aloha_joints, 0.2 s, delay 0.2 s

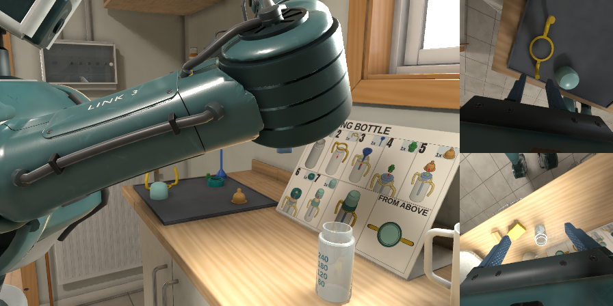R joints 108 19 -72 89 -72 113 -103, 414 -47 1159, 0 0 -100, 0 100 0, 110. L joints -48 64 74 100 75 -114 8, 223 617 972, 1 1 -100, 42 -91 0, 40. Torso joints 373. Base. Camera 230 -571 1244, 22 96 -19, 97 -22 0
[-0.837, 1.109, 1.284, 1.739, 1.309, -1.982, 0.133, 0.36, 1.885, 0.326, -1.265, 1.559, -1.254, 1.965, -1.799, 1.00, 0.373, 0.000, 0.000, 0.000]

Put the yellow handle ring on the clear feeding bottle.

[-0.838, 1.058, 1.180, 1.751, 1.272, -1.876, 0.132, 0.36, 1.885, 0.326, -1.265, 1.559, -1.254, 1.965, -1.799, 1.00, 0.373, 0.000, 0.000, 0.000]
